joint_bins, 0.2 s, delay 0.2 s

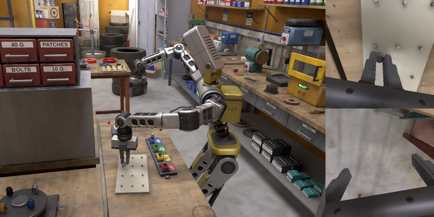R joints -41 136 26 87 -53 70 -114, 478 -355 132, 0 0 -100, 75 66 0, 110. L joints 109 61 -119 88 -80 79 -70, 470 378 51, 0 0 -100, -100 7 0, 13. Torso joints 396. Base. Camera 307 1503 757, 0 -93 -36, -100 -1 4

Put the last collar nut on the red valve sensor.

128 128 128 128 128 128 128 255 140 146 130 154 124 140 161 0 128 128 128 128
